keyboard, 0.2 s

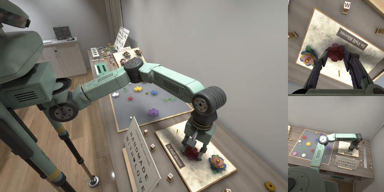R 175 484 301, 0 100 0, -78 0 62, 45. Base. Camera 1406, -2 58 81, 100 4 0

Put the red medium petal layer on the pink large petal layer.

> f7 x1
